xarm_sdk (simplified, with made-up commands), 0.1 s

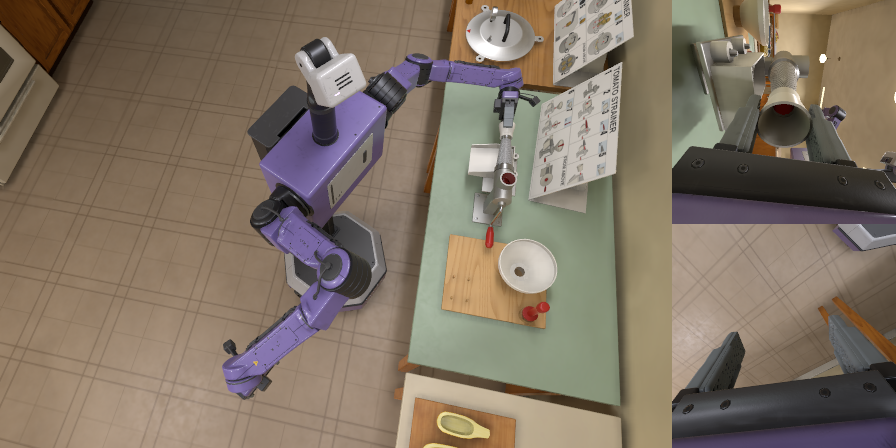R 247 -568 168, 0 0 -100, 0 100 0, 94. L 389 506 170, 44 -90 0, -15 -7 99, 51. Base. Camera 486 -447 1378, -27 27 -93, 79 61 -5
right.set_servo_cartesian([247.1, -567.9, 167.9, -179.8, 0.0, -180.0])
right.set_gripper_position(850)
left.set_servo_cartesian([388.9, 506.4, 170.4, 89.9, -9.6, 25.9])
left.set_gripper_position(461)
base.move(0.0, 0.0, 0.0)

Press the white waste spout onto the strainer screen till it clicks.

right.set_servo_cartesian([247.0, -567.9, 168.0, -179.8, 0.0, -180.0])
left.set_servo_cartesian([391.5, 502.1, 170.3, 89.9, -9.6, 25.9])
left.set_gripper_position(372)
